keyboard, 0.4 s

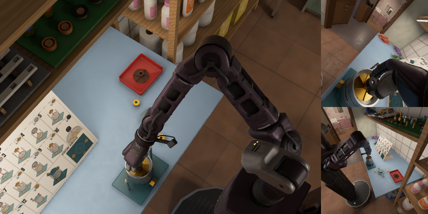R -65 1142 308, 0 100 0, -65 0 -76, 19, tips 12 22 104, 20 54 105, 6 54 106, -8 34 51, -17 33 46. Base. Camera 1305, 1 91 41, 100 -1 0

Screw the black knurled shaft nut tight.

> a1 e44 j1 x15 ring 0 0 -2 little -1 0 -2
